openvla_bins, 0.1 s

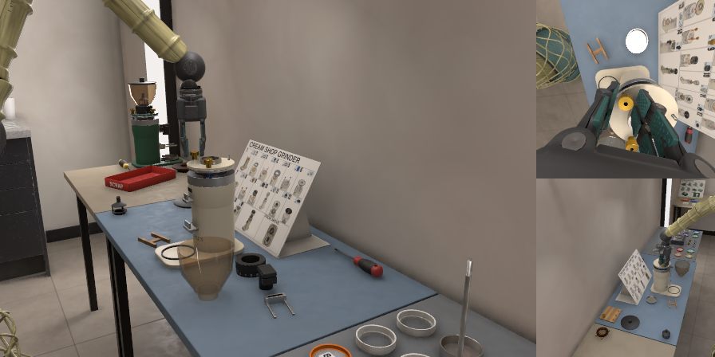R -215 -86 1403, 1 97 26, 99 -4 12, 31. Base. Camera 594, -1 -96 -27

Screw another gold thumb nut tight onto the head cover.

128 128 128 128 87 117 71 128 128 128
